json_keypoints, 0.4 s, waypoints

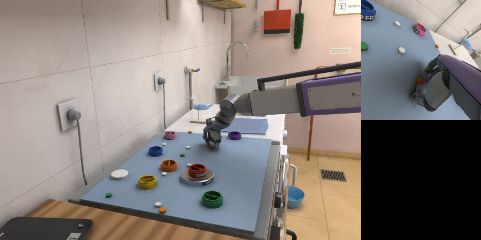R 757 -127 857, 0 0 -100, 89 -45 0, 2, tips 17 32 104, 18 63 104, 6 35 84, -8 31 76, -18 32 68. Base. Camera 188 813 1307, 58 -76 -28, -80 -60 -4
{"arm": {"points": [756.7, -127.3, 976.8, 747.1, -122.1, 856.8, 766.4, -131.9, 856.8], "thumb": [17.1, 32.3, 103.8], "index": [18.3, 62.6, 104.2], "middle": [6.3, 35.4, 83.8], "ring": [-8.2, 30.8, 75.8], "little": [-17.9, 31.5, 68.2]}, "base": [0.0, 0.0, 0.000]}

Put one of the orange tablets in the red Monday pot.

{"arm": {"points": [746.1, -101.9, 996.8, 736.9, -97.2, 876.9, 755.0, -105.9, 876.8], "thumb": [17.2, 33.7, 103.5], "index": [18.1, 61.3, 103.9], "middle": [6.2, 34.9, 82.1], "ring": [-8.2, 29.7, 72.3], "little": [-17.1, 31.6, 67.2]}, "base": [-0.1, 0.1, 0.000]}
